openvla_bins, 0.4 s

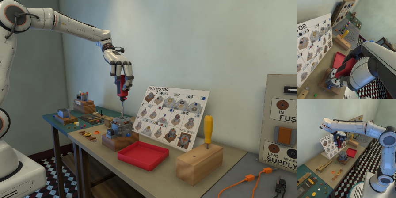R -131 -62 884, 2 99 12, 68 7 -72, 35, tips 22 38 176, 34 94 178, 9 95 178, -15 61 79, -32 60 72. Base. Camera 366, -1 -99 -17

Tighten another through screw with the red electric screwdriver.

128 134 129 128 128 128 38 128 128 128 128 128 128 128 128 128 128 128 128 128 128 128 128 128 128
